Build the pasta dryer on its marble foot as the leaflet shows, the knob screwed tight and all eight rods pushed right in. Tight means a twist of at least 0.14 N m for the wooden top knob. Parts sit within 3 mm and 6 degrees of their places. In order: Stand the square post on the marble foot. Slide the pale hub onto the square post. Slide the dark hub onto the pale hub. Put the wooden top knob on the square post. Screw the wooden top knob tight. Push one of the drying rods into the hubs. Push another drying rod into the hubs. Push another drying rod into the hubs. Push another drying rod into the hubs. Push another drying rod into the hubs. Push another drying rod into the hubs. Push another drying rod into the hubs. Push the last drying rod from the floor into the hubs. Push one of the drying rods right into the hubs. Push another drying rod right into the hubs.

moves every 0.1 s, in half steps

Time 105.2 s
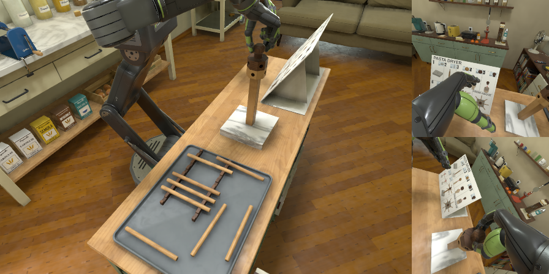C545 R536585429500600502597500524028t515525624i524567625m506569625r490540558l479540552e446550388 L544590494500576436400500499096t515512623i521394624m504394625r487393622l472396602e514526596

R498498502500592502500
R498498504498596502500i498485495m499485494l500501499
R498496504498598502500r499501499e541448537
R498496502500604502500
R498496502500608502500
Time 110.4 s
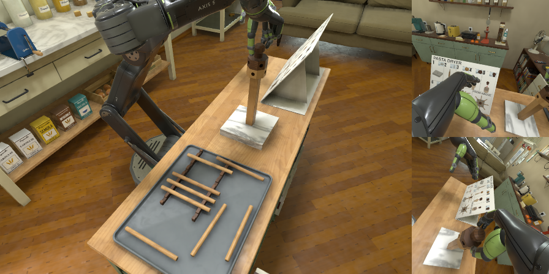C545 R535584429500600502562498578050t515514624i524579625m507579625r490540566l478539559e451554388 L544590494500577436400500499096t515512623i521394624m504394625r487393622l472396602e514526596

R498498504500396498500
R498498504500400498500
R498498504500434498500
hold
hold
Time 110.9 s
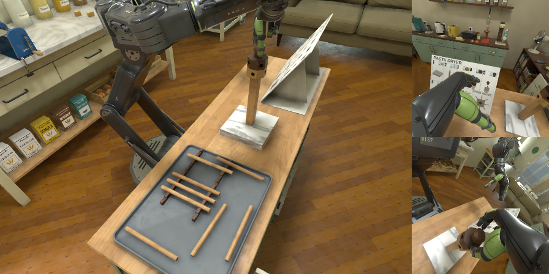C545 R536584429501600503508497600050t515514624i524579625m507579625r490540566l478539559e466557396 L544590494500576436400500499096t515512623i521394624m504394625r487393622l472396602e514526596

hold
hold
hold
hold
R500500504
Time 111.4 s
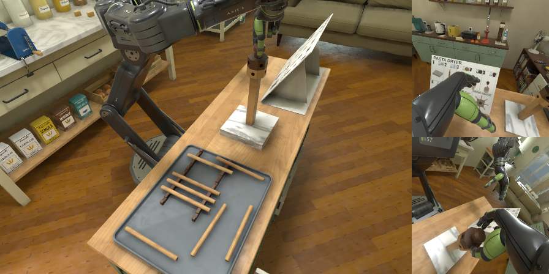C545 R536585429501600502508498600050t515514624i524579625m507579625r490540566l478539559e466557396 L544590494500576436400500499096t515512623i521394624m504394625r487393622l472396602e514526596

R500500502
hold
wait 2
Rt500505500i500495500m500495500
hold
Rt500505500
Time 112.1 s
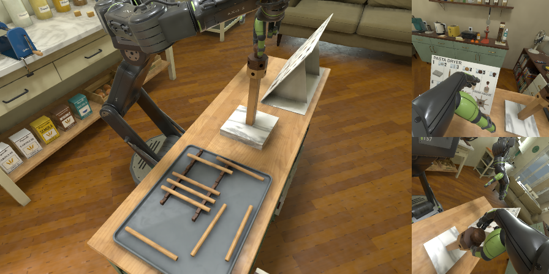C545 R536585429501600502509498600043t515518624i524575625m507576625r490540566l478539559e466557396 L544590494500576436400500499096t515512623i521394624m504394625r487393622l472396602e514526597

Rt500504500i500496500m500496500
Rt500504500i500496500m500496500
Rt500504500i500496500m500496500
Rt500504500i500496500m500496500
Rt500504500i500496500m500496500
Rt500501500i500501500m499500500
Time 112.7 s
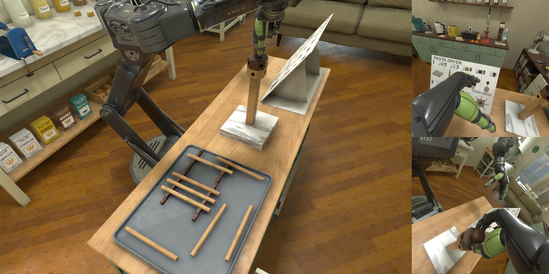C545 R536585429501600502509498600032t515523625i524569625m506570625r490540566l478539559e466557396 L544590494500576436400500499096t515512623i521394624m504394625r487393622l472396602e514526597

Rt501512497i499496499m500496498r500500499l501500499
R498498502t502524493i498490497m500490496r500500497l501500497
Rt503532488i498484495m500485494
R498498502500518500500t503530490r500500497e489492493
R496498502500556502500t503530489i498484495m499484494r500500497l501500498
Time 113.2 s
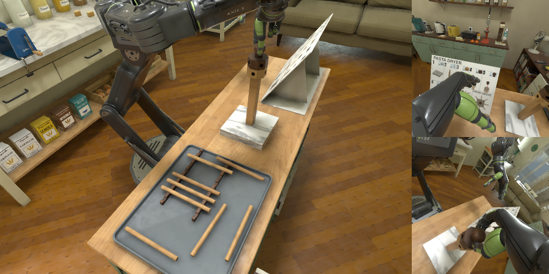C545 R536585429501600502514498599028t515526624i524569625m507570625r490540563l479539557e465557395 L544590494500576436400500499096t515512623i521394624m504394625r487393622l472396602e514526597

R494498500500584502500i498484496l501501498
R496498498500592500500r500500497l500500498e431490467
R496498500500594500500r500501497l500500498
R498498502500592500500
R498498502500590500500r500501498l500501498
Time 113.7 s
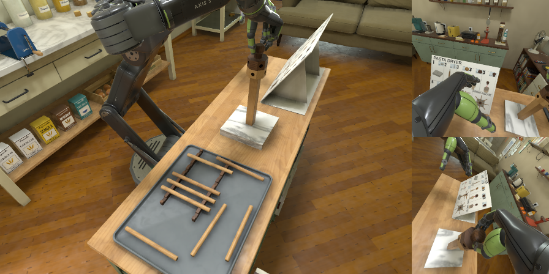C545 R536585429501600502583498556028t514526624i524568625m506569625r490541559l479540553e448553388 L544590494500576436400500499096t515512623i521394624m504394625r487393622l472396602e514526597

R498498502500592500500e480466501
R498496502500592500500
R498496502500592502500t504530489r500501498l500501499
R498496502500594502500e534458528
R500496502500594500500
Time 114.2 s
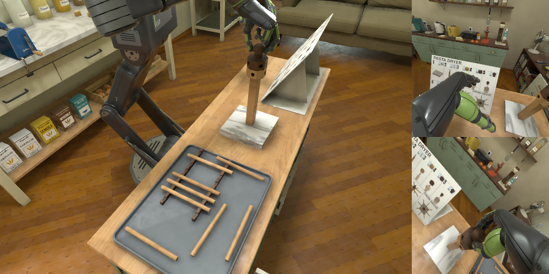C545 R535585429501600502596500472028t515526624i524568625m506569625r490542556l478541552e449544391 L544590494500576436400500499096t515512623i521394624m504394625r487393622l472396602e514526596

R500496504500584500500r499502499
R498496502500548500500
hold
hold
hold
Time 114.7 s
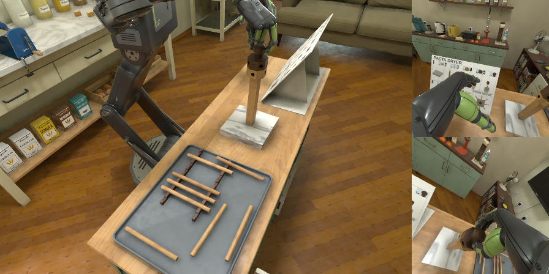C545 R536585429502600502578500438028t515526624i524568625m506569625r490543556l478542551e455539395 L544590494500576436400500499096t515512623i521394624m504394625r487393622l472396602e514526596

R498496502
hold
R498496502500514500500e509486511
R498496502500554502500
R498496502500576502500
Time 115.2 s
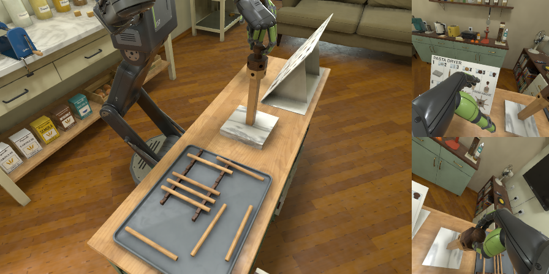C545 R536585429501600502566501424028t515526624i524568625m506569625r490543556l478542551e459537399 L544590494500576436400500499096t515512623i521394624m504394625r487393622l472396602e514526596

R498494504500550500500
hold
hold
R496496498
hold
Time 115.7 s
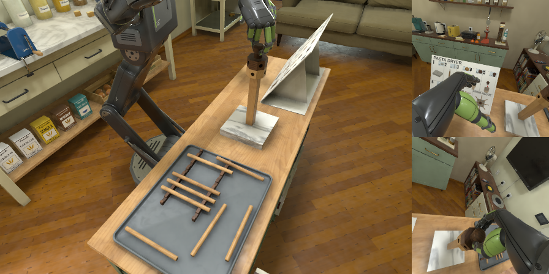C545 R536585429501600502548501412028t515526624i524568625m506569625r490543556l478542551e463535402 L544590494500576436400500499096t515512623i521394624m504394625r487393622l472396602e514526597

hold
R498494502
hold
R496494500
hold
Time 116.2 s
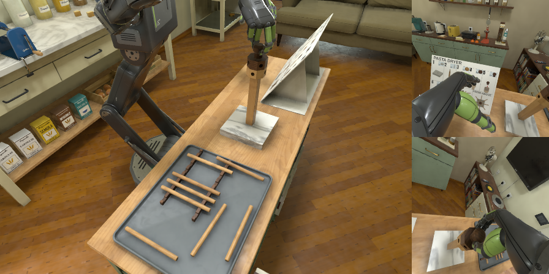C545 R536585429501600502548501412028t515526624i524568625m506569625r490543556l478542551e463535402 L544590494500576436400500499096t515512623i521394624m504394625r487393622l472396602e514526596

hold
R498494500500546502500e530488532
R498496502500582502500e549466565
R500494506500558500500
R498494504500522500500
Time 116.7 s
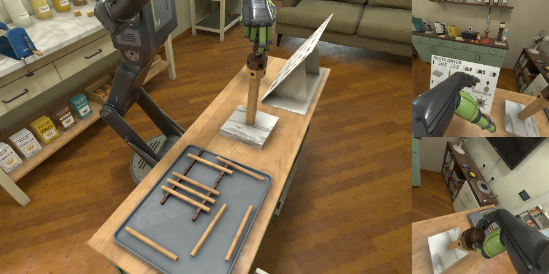C545 R536585429501600502511502401028t513526624i524567625m506569625r490543556l478542551e469531410 L544590494500576436400500499096t515512623i521394624m504394625r487393622l472396602e514526596

hold
hold
Rt507530489i497485495
hold
hold
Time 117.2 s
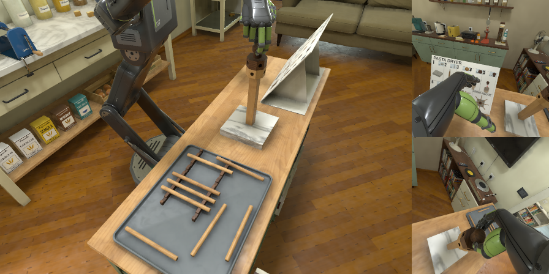C545 R536585429501600502510502400028t514526624i524567625m506569625r490543556l478542551e470531411 L544590494500576436400500499096t515512623i521394624m504394625r487393622l472396602e514526597

R498496500500532500500e514478533
R498494500500560500500
R498494502500544500500
hold
hold
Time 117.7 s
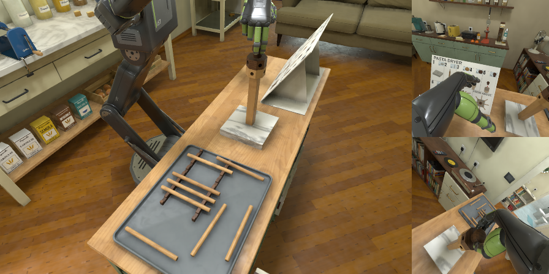C545 R536585429501600502481503402028t512526624i524567625m506570625r490543556l478542551e474529417 L544590494500576435400500499096t515512623i521394624m504394625r487393622l472396602e514526596

Rt509530489
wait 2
Rt507523493i498489497m500488496
Rt502508498i499496499m500496499
Rt500499500i500501500m500501500
Rt500497500i500503500m500503500
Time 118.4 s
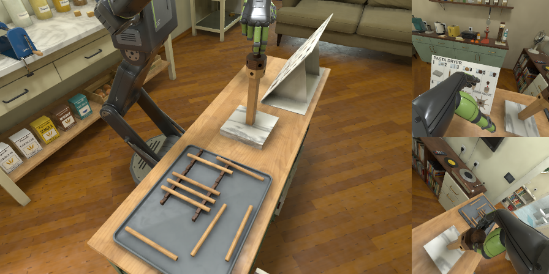C545 R536585429502600502481503402030t512524624i524567625m506571625r490543556l478542551e474528417 L544590494500576435400500499096t515512623i521394624m504394625r487393622l472396602e514526597

Rt500496500i500505500m500505500
Rt501489500i500512500m500511500r500498504l500499502
Rt502491500i500509500m500507500r500499503l501498505
Rt502495500m500502500r500498507l500499504
Rr500499504
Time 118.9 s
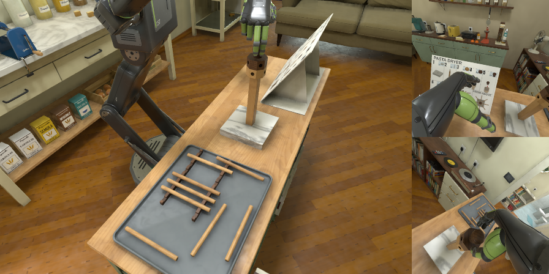C545 R536585429502600502481503402050t514514624i524579625m506580625r490542560l478540555e474528417 L544590494500576435400500499096t515512623i521394624m504394625r487393622l472396602e514526596

Rl500500502
Rr500500502
Rl501500502
R498494500r500500502
R498486500r500500502l501500502e499488510
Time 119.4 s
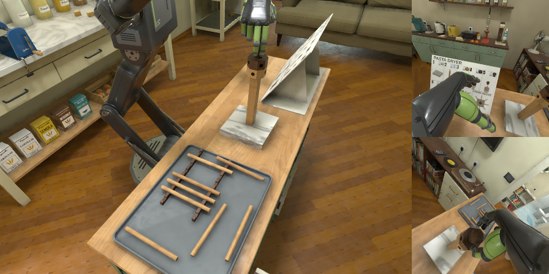C545 R536584429501600502481503402049t514515624i524579625m506579625r490541564l478540558e474528417 L544590494500576436400500499096t515512623i521394624m504394625r487393622l472396602e514526596

R496480500e495478516
R496474500e493478517
R498470500500500500500r500499501l500499501e497484514
R498474500
R498482500
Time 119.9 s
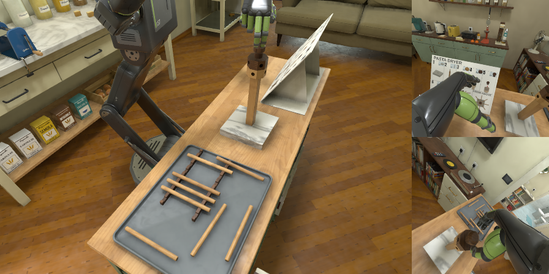C545 R536578429501600502481503402049t514515624i524579625m506579625r490540566l478539560e472523420 L544590494500576435400500499096t515512623i521394624m504394625r487393622l472396602e514526597

hold
hold
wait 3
R496498498
hold
hold
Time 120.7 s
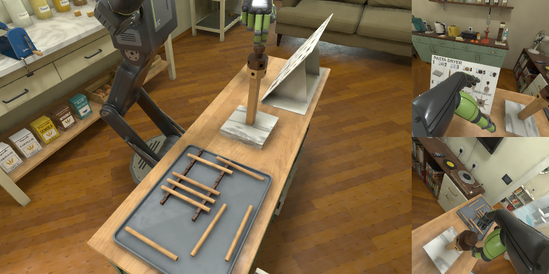C545 R536577429501600503481503402049t514515624i524579625m506579625r490540566l478539560e472523420 L544590494500576435400500499096t515512623i521394624m504394625r487393622l472396602e514526596

hold
R489498493502504500500t501512500i500489500m500488500
R483500483506510498500i500488500
R470498468510516497500t500511500i500489500m500489500
R456498453514520495500t500503500i500496500
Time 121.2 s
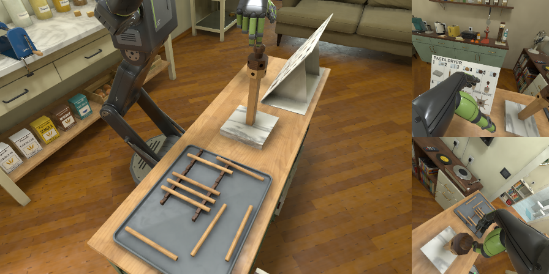C545 R531577425503600508472508404025t515526624i524567625m506566625r490540566l478539560e468524416 L544590495500576435400500499096t515512623i521394624m504394625r487393622l472396602e514526597

R445498438516522495500t500502500i500498500
R437500430516522495500m500498499e435512439
R435506429514520497500t501508498i499496499m500496498r500501498l501500498e432516443
R437518432512516497500t500502500i500499500m500499500r500500499l501500500e434524447
R446540442508512497500t500507498i499497499m500497499r500500498l500501498
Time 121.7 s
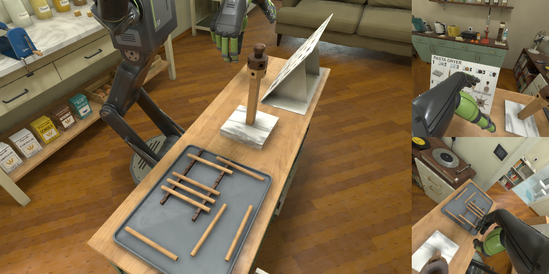C545 R516580408510598519457522412017t516531623i523564625m506563624r490540565l479539559e450528399 L544590494500576436400500499096t515512623i521394624m504394625r487393622l472396602e514526597

R454560453504508500500t499497501i500502501m500503501r500500501l500500501
R463576463
R467586466502502500500
R470592468e474542472
R468592470e474550472
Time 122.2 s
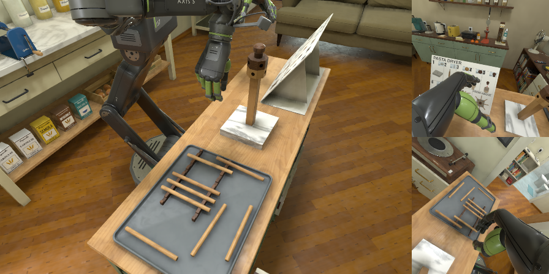C545 R505604396512597521454524415022t515529624i523566626m506565625r490540566l479539560e439540389 L544590494500576436400500499096t515512623i521394624m504394625r487393622l472396602e514526596

R468590470e476562472
R468592468e474570474
R468590470500502500500e472568478
R468590470502502500500e475560484
R470590470e475554488
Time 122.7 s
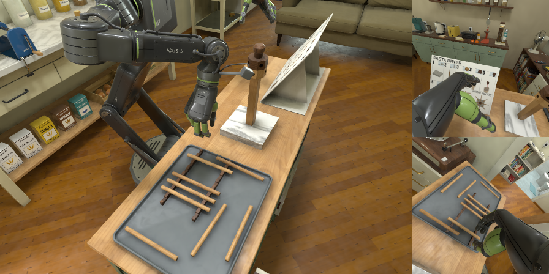C545 R498628388512597522453525416022t515528624i523566626m506565625r490540566l479539560e432558383 L544590494500576436400500499096t515512623i521394624m504394625r487393622l472396602e514526596

R470588472e477544492
R474582478e486534495
R483572483500502498500e494534496
R489552493
R494532498
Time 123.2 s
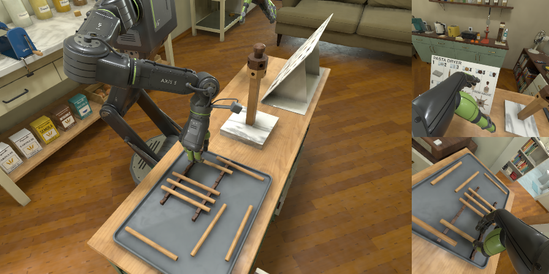C545 R492650382513597523452526416022t515528624i523566626m506565625r490540566l479539560e429568382 L544590494500576436400500499096t515512623i521394624m504394625r487393622l472396602e514526596

R498514502
hold
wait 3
R500496502
R502496504
hold
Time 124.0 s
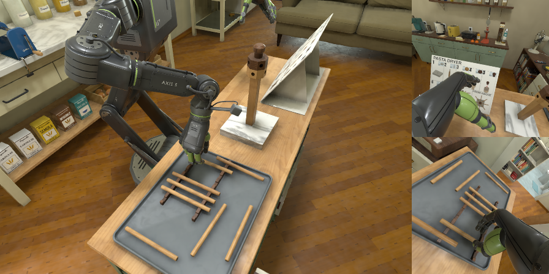C545 R492651382513597522452526416022t515528624i523566626m506565625r490540566l479539560e429568382 L544590494500576436400500499096t515512623i521394624m504394625r487393622l472396602e514526596

hold
R498496502
hold
R496504504
R494518506
R494530506
R499536508
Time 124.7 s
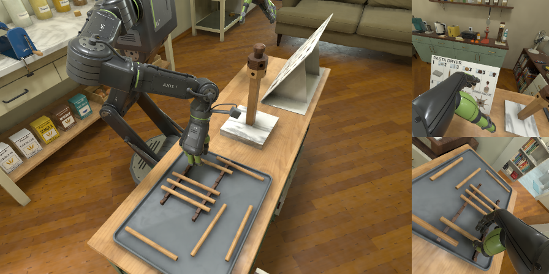C545 R492655382513597522452526416022t515528624i523566626m506565625r490540566l479539560e430569382 L544590494500576436400500499096t515512623i521394624m504394625r487393622l472396602e514526596

R501532510
R501520508
R500508506
hold
R498498502
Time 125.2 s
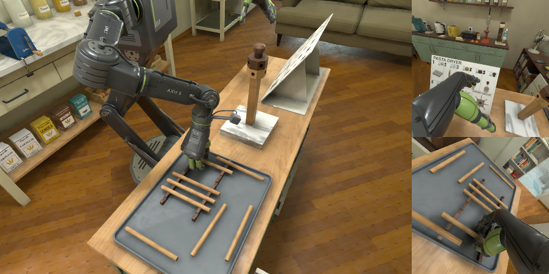C545 R492661384513597522452526416022t515528624i523566626m506565625r490540566l479539560e433571382 L544590494500576436400500499096t515512623i521394624m504394625r487393622l472396602e514526596

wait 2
Rt500505500i500495500m500495500
hold
Rt500505500i500494500m500495500
Rt500504500i500494500m500495500
Rt500499500i500494500m500495500
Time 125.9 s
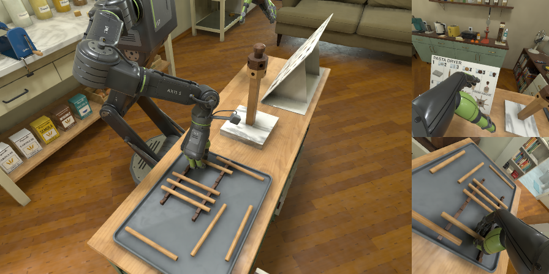C545 R492661384513597522452526416011t515533624i523559626m506559625r490540566l479539560e433571382 L544590494500576436400500499096t515512623i521394624m504394625r487393622l472396602e514526596

Ri500494500m500495500
Rt500502499i500498499m500499499
Rt501508498i500498499m500499499r500500498l500500498
Rr500500497l501500497
hold
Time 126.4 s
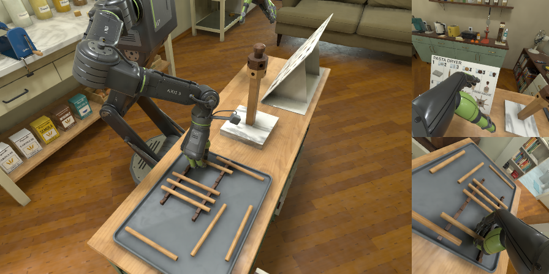C545 R492661384513597522452526416008t515533624i524557626m507557625r490540564l479539558e433571382 L544590494500576436400500499096t515512623i521394624m504394625r487393622l472396602e514526596

Rr500500497l501501497
Rt500505499i499497499r500500497
hold
hold
R498494502t501508498i499496498m499497498r500501498l500501499
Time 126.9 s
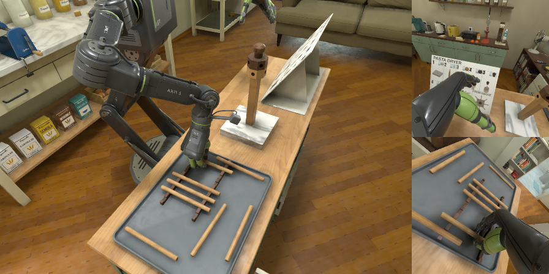C545 R492661384513597522452526416008t515534624i524557626m507557625r490540561l479540555e433571382 L544590494500576436400500499096t515512623i521394624m504394625r487393622l472396602e514526596

R498490502l500501498
R498480502t501509498m500496499r500501498
R500470502i499495499r500501498l500501498
R501460508500498500500
R499452514502494500500
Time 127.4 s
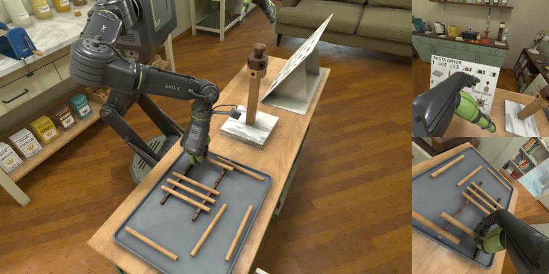C545 R492655384513597522453526416008t515534624i524557626m507557626r490542558l478542552e431570382 L544590494500577436400500499096t515512623i521394624m504394625r487393622l472396602e514526596

R498452530506486502500m499496498r500501499l500500499
R499456546508478503500
R500464558510472503500e504484502
R501468568512468503500
R501470572514466503500
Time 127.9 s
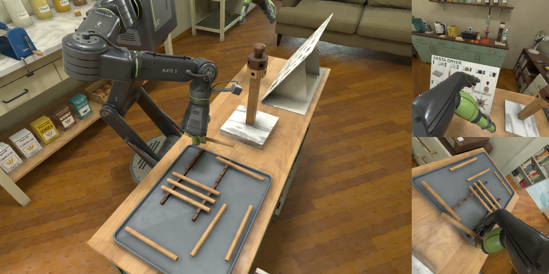C545 R492644397505595532471532410008t515534625i523557626m506557625r490543557l478542551e429566382 L544590494500576436400500499096t515512623i521394624m504394625r487393622l472396602e514526596

R501472572514466505500
R501470572514466503500
R501470572514466503500
R501470572512466503500
R501470572512466503500e529482506
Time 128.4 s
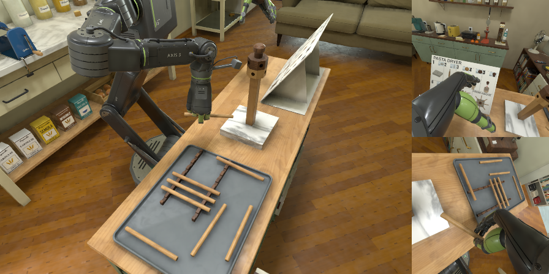C545 R493636417489590543500543410007t515534625i523557626m506557625r490543557l478542551e434564382 L544590494500576436400500499096t515512623i521394624m504394625r487393622l472396602e514526596

R501470572514466505500
R503470572514466505500
R509468574514466503500
R517466573514466503500
R531464572514466503500
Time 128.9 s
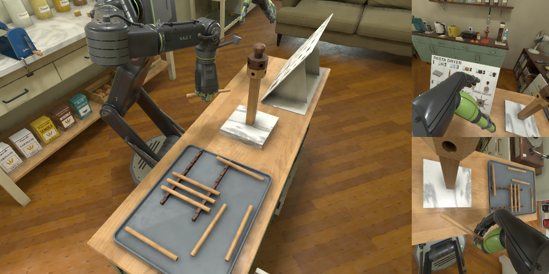C545 R495628437471583547527554421007t515534625i523557626m506557625r490543557l478542551e445560385 L544590494500576436400500499096t515512623i521394624m504394625r487393622l472396602e514526596

R543460571514464503500e570478531
R553458570514466503500e575476539
R557456570512466503500e573478543
R557456570512466503500e574484549
R557458568514468503500t500508497e570490551
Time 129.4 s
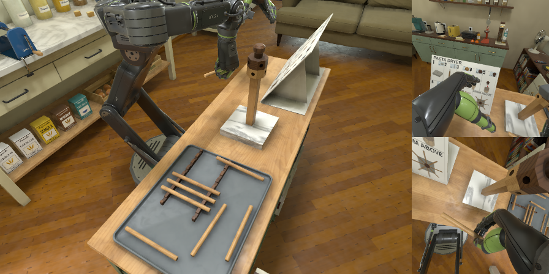C545 R509616456453576544549564441007t515534625i523557626m506557625r490543557l478542551e465554396 L544590494500577436400500499096t515512623i521394624m504394625r487393622l472396602e514526596

R562462556512472503500
R569464539510476501500m500497499
R581470514508482501500
R590476493504488502500
R595478481502492500500
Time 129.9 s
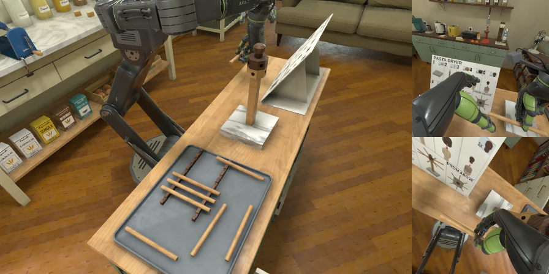C545 R528608464442571540557570458008t514534624i523556626m506557626r490543557l478542551e481554410 L544590494500576436400500499096t515512623i521394624m504394625r487393622l472396602e514526596

R596478475502494498500e547502563
R588482471502496498500e545502567
R572484471502496500500
R540488467
R511492465
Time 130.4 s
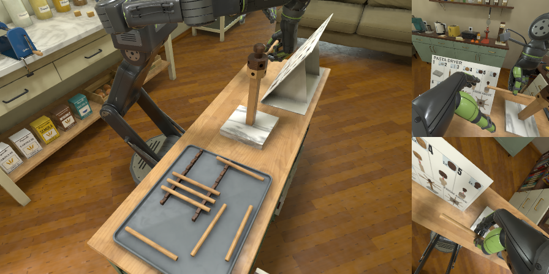C545 R552603456439570538559572463008t514534624i523556626m506557626r490543557l478542551e492555426 L544590495500576435400500499096t515512623i521394624m504394625r487393622l472396602e514526596

R496496468
R490498479
R491498489
hold
hold
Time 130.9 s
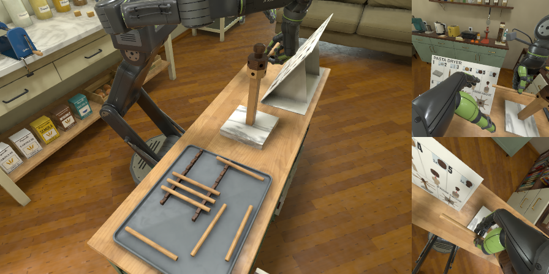C545 R551602451440570538560571463008t514534624i523556626m506557626r490543557l478542551e491555423 L544590494500576435400500499096t515512623i521394624m504394625r487393622l472396602e514526597

hold
hold
hold
R496498498
hold
R496500498
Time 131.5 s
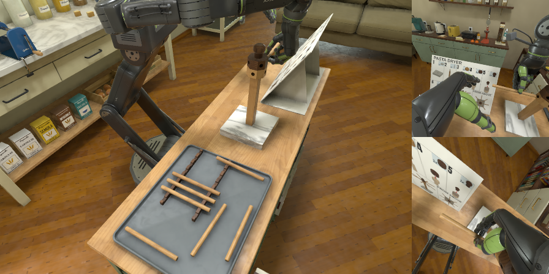C545 R551603451440570538560571463008t514534624i523556626m506557626r490543557l478542551e491555423 L544590494500576435400500499096t515512623i521394624m504394625r487393622l472396602e514526597

hold
R496498498
hold
R498498498
R500500494498502500500
R499500490496504502500
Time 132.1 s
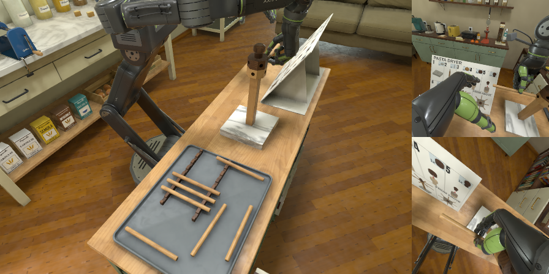C545 R551603450440571538559571461008t514534624i523556626m506557626r490543557l478542551e491555423 L544590494500576435400500499096t515512623i521394624m504394625r487393622l472396602e514526597

R495498490
R493498492
R491498491
R491498491
R491496491t502508498i499495498m500496498
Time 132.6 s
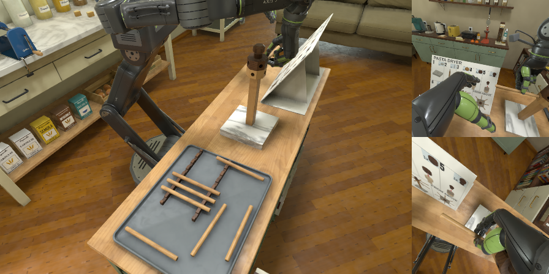C545 R550603447440570538558571460008t514534624i523556626m506557626r490543557l478542551e490555421 L544590494500576435400500499096t515512623i521394624m504394625r487393622l472396602e514526597

R491496491
R491498491
R491498491
R491498491
R491498491
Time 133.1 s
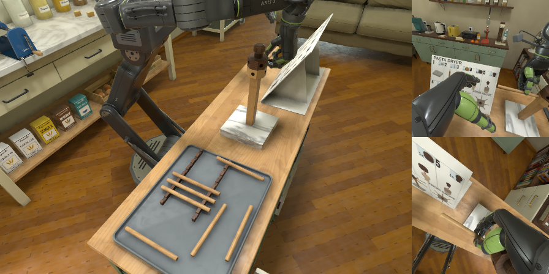C545 R548603445440570538558571460008t515534624i523556626m506557625r490543557l478542551e488555419 L544590494500576435400500499096t515512623i521394624m504394625r487393622l472396602e514526597

R491498491
R491498491
R491498491
R491496491
R491498491
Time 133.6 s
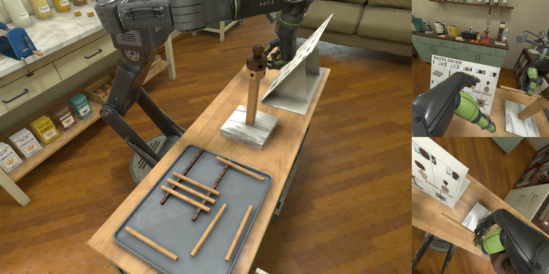C545 R547603443440571538558571460007t516534624i523556625m506557625r490543557l478542551e487555416 L544590494500576435400500499096t515512623i521394624m504394625r487393622l472396602e514526597

R491498491
Rt499508498
R498498500
hold
Rt498506498i500498499
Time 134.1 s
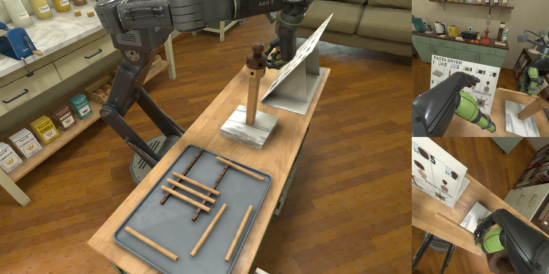C545 R546602442440570538558571460000t516538623i523552624m506554624r490543557l478542551e486555416 L544590494500576435400500499096t515512623i521394624m504394625r487393622l472396602e514526597

Rt500505499i500499500
R496502500l501500501
hold
hold
R498498500
hold
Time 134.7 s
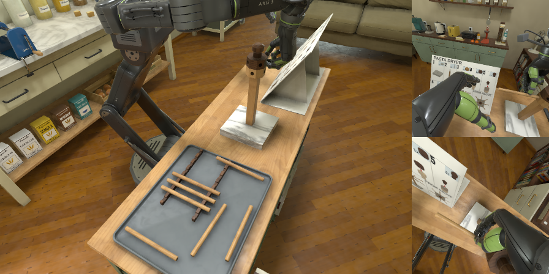C545 R547602442440570538558571460000t516540623i523552624m506553624r490543557l479542552e486555416 L544590494500576435400500499096t515512623i521394624m504394625r487393622l472396602e514526596

Rt500504499i500499500m500499500
R496500500
R496498500
hold
hold
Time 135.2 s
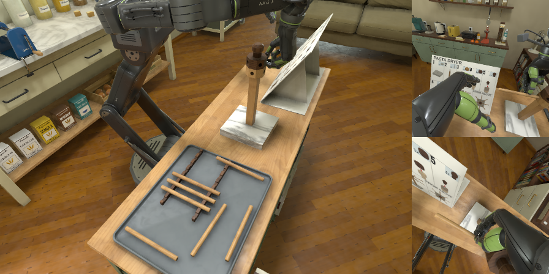C545 R546602442440570538558571460000t515541623i523552625m506553624r490543557l479542552e486555416 L544590494500576436400500499096t515512623i521394624m504394625r487393622l472396602e514526596

Rt500504499i500498499m500498500
hold
R496500500t500501499i500500499m500501500r500499501
R496502500t500495501i501507501m500507501r500498503l500500502
R496504500t500489501i501511501m500512501r500497505l500499504
Rt500488501i500512501m500511501r500499507
